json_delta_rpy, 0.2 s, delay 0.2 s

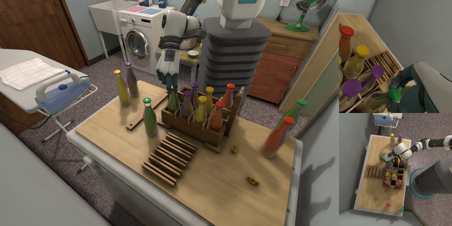R 459 -365 1053, 1 0 -100, 98 -20 0, 18, tips 15 27 124, 24 60 126, 6 61 125, -10 43 56, -22 42 51. Base. Camera 974 -381 1425, -71 0 -70, 2 100 -3

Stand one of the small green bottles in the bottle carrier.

{"arm": {"position": {"x": 0.0, "y": -0.3, "z": 0.0}, "grip": 0.21, "thumb": {"thumb_x": -0.6, "thumb_y": -11.7, "thumb_z": 2.5}, "index": {"index_x": 1.4, "index_y": 7.7, "index_z": 2.0}, "middle": {"middle_x": 0.1, "middle_y": 6.2, "middle_z": 2.0}}}
